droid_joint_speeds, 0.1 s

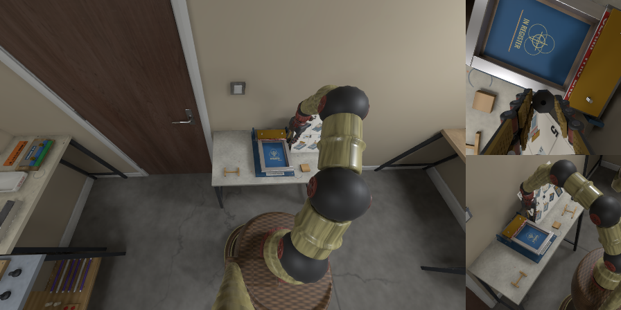R joints 13 34 37 69 0 40 -132, 669 -147 1003, 0 -1 -100, 87 49 0, 34. Torso joints 421. Base. Camera 47 192 1895, 48 2 -87, 5 -100 0

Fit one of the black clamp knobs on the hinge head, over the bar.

[-0.35, 0.13, -0.12, -0.16, 0.00, 0.18, -0.48, 1.00, 0.000, 0.000, 0.000, 0.00]
